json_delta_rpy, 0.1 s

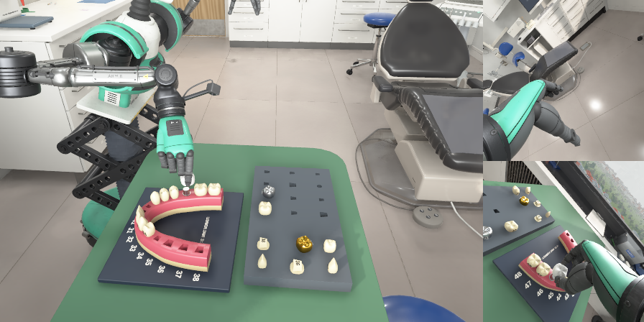R 383 -542 108, 1 -1 -100, 34 -94 1, 13, tips 15 27 124, 15 66 125, 6 45 63, -10 42 56, -22 42 51. L 408 435 278, 0 0 -100, -100 0 0, 96, tips 15 12 123, 21 -106 124, 4 -106 125, -13 -107 122, -28 -104 102. Base. Camera 584 -1186 584, -10 83 -55, 99 11 -1

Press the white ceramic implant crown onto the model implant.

{"right": {"position": {"x": -1.1, "y": 0.4, "z": -3.5}, "rotation": {"roll": 0.1, "pitch": 0.0, "yaw": -0.3}, "grip": 0.00}}
